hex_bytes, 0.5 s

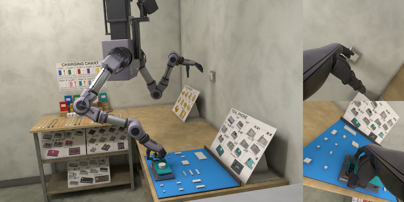R -2 618 1229, 0 100 2, 100 0 1, 20, tips 15 22 108, 23 70 110, 5 44 73, -11 40 65, -27 38 59. L 333 221 1894, 38 91 18, -92 35 17, 96, tips 15 12 123, 26 -105 124, 5 -106 125, -16 -106 122, -40 -102 103. Base. Camera 665, -1 22 98, 100 5 0

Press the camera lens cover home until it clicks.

7907FA7B87FD7B3885E657F38268007ED798801800800800800800800800800800800800800800800800000800800800800800800800800800800800800800800800800800800
